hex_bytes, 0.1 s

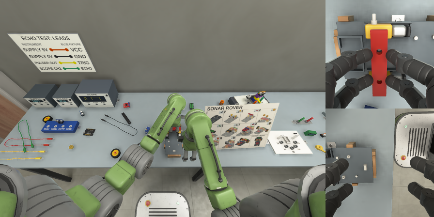R 119 625 235, 0 100 0, 1 0 -100, 74, tips 18 -45 146, 18 45 147, -18 45 147, -18 -45 147. L 68 714 402, 1 100 0, -2 0 -100, 15, tips 18 14 146, 18 -17 146, -18 -16 146, -18 16 146. Base. Head 0 52. Camera 1604, 0 79 62, 100 0 0

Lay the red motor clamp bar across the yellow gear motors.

8008008008008008006908008008008008008008008008008008008007FD7FF818800800800FF6800800800800800800800800800800800800800800800800800
